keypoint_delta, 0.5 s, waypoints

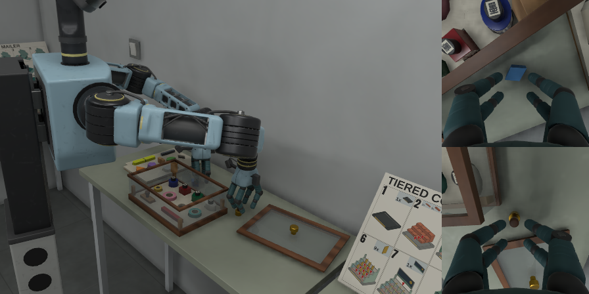R 101 658 1064, 0 100 0, 76 0 65, 28, tips 18 -22 131, 19 22 131, -19 22 131, -19 -22 131. L -45 670 1266, 0 100 0, -19 0 98, 39, tips 19 28 131, 19 -28 131, -19 -28 131, -19 28 131. Base. Camera 704, 2 40 92, 100 -4 0

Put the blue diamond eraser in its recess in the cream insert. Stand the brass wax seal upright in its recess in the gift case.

R499511500514500512488500490t500509500i500491499m500491500r500507500 L500515500503500485497500517t500492500i500508500m500508500r500492500 B500500500
